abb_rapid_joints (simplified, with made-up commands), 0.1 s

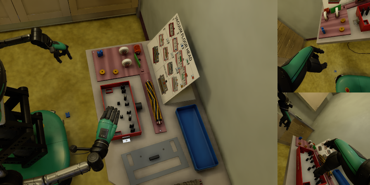R joints 6 41 1 96 111 -61 -74, 480 -224 950, 32 56 -77, 36 67 64, 96, tips 15 -12 123, 21 106 124, 4 106 125, -13 107 122, -28 104 102. L joints -21 17 -2 135 6 -84 43, 329 222 834, -12 -24 -96, -88 -43 21, 14, tips 15 -44 123, 23 -103 125, 7 -44 69, -14 -91 110, -21 -40 55. Torso joints 310. Base. Camera 411 -731 2171, 18 44 -88, 96 -28 5
T_ROB_R: MoveAbsJ [5.6,40.5,0.9,96.4,111.3,-60.8,-74.0], v10, fine, tool0;
T_ROB_R: g_MoveTo 96.0;
T_ROB_R: Set_thumb [15.0,-12.1,123.1];
T_ROB_R: Set_index [21.1,105.7,124.2];
T_ROB_R: Set_middle [4.0,106.4,125.3];
T_ROB_R: Set_ring [-12.5,106.7,121.6];
T_ROB_R: Set_little [-28.1,104.4,102.2];
T_ROB_L: MoveAbsJ [-20.6,17.1,-1.7,134.6,6.0,-84.2,42.6], v10, fine, tool0;
T_ROB_L: g_MoveTo 14.4;
T_ROB_L: Set_thumb [15.4,-44.0,123.2];
T_ROB_L: Set_index [23.2,-103.2,125.2];
T_ROB_L: Set_middle [6.6,-43.6,68.5];
T_ROB_L: Set_ring [-13.8,-91.0,109.9];
T_ROB_L: Set_little [-21.4,-39.5,55.5];
Set_torso [310.3];
Set_base [0.0,0.0,0.0];

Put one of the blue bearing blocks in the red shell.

T_ROB_R: Set_thumb [14.9,-12.0,123.1];
T_ROB_R: Set_index [21.1,105.6,124.3];
T_ROB_R: Set_ring [-12.6,106.7,121.6];
T_ROB_R: Set_little [-28.1,104.3,102.2];
T_ROB_L: MoveAbsJ [-26.1,14.7,-0.2,131.9,5.3,-79.7,45.2], v300, fine, tool0;
T_ROB_L: g_MoveTo 15.4;
T_ROB_L: Set_thumb [15.9,-43.7,122.7];
T_ROB_L: Set_index [23.1,-110.0,122.2];
T_ROB_L: Set_middle [6.6,-43.6,69.1];
T_ROB_L: Set_ring [-14.8,-105.1,108.9];
T_ROB_L: Set_little [-21.4,-39.5,55.4];
Set_base [0.0,0.1,0.0];
